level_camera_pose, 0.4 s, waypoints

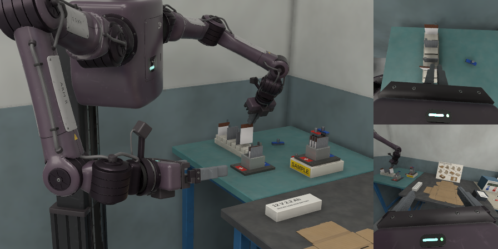R 30 381 941, 77 14 62, 63 -21 -75, 110. L 264 584 1953, -24 82 52, 91 0 41, 7. Base. Camera 732, 0 29 96, 100 -1 0
R507595485577514562563479425110 L566646738476582552591500541007 B500500500

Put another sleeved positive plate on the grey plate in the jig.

L563641731509582557599501483000
